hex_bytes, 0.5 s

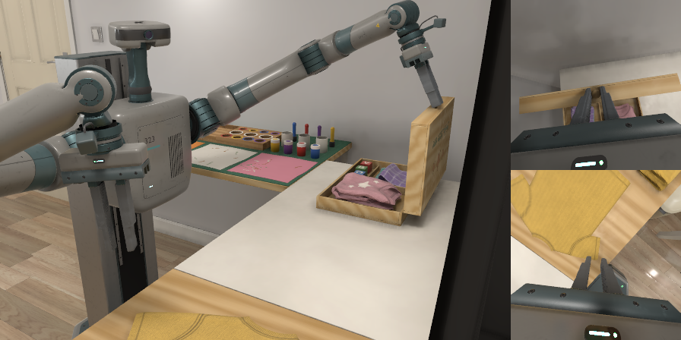R -231 367 671, 8 100 -4, -100 8 2, 24. L 506 243 1245, 39 89 -23, -52 0 -86, 21. Base. Camera 549, 0 33 94, 100 1 0

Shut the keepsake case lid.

800800800800800800D016187FE72080A7F0807E0E800800800
